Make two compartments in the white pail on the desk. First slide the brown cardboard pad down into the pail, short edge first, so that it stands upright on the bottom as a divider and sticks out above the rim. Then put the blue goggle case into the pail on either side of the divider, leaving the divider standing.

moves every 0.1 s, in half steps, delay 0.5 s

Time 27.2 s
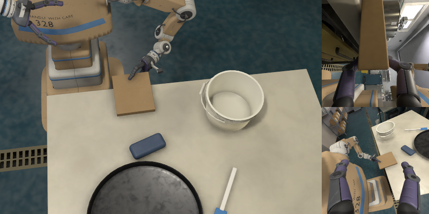C562 R423764473583555510491531405126t500426646i500574647e320756461 L485877486438500421500400500017t500517645i500483646e544824550

L506410498509500512500
L516398496517502521500
L526394490524502527500
L535392486526500528500
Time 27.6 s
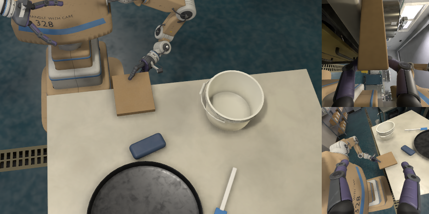C562 R423764473583555510491531405126t500426646i500574647e320756461 L485876486438500421500400500017t500517645i500483646e544824550

L543396483526498528500
L549402482526498526500
L553406481528496526500
L556408479528494526500
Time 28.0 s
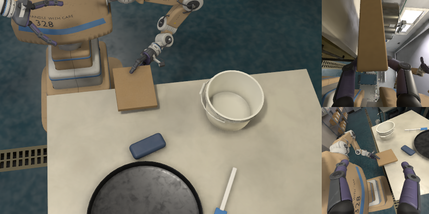C562 R423764473583555510491531405126t500426646i500574647e320756461 L487859486438502422509401491017t500517645i500483646e549809551

L559412476527490524500e473408528
L562416477529488523500e467418530
L566418478530488522500e464424528
L566424478528486521500e465436520
